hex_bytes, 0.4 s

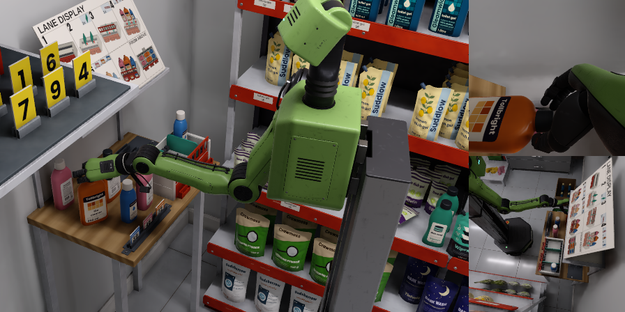R -356 1091 1386, -45 66 60, -87 -18 -45, 44, tips 15 18 124, 24 77 125, 6 78 125, -10 40 66. Base. Camera 2125, 4 58 81, 100 -7 0

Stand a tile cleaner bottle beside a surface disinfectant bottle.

7FE7FD8048008008009E57FF8038007F87E08007FE7D38008007FD816800800800
